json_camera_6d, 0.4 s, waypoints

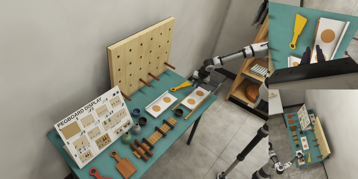R 448 -27 1410, -15 58 80, 92 38 -10, 20. Base. Camera 1801, 1 -72 -70
{"arm": {"position": [0.448, -0.027, 1.410], "rotation": [0.366, -0.719, 0.591, 0.918, 0.384, -0.101], "gripper": 0.020}, "base": [0.000, 0.000, 0.000]}

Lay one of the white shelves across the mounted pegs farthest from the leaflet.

{"arm": {"position": [0.493, 0.037, 1.361], "rotation": [0.711, -0.483, 0.511, 0.703, 0.500, -0.506], "gripper": 0.020}, "base": [0.000, 0.000, 0.000]}
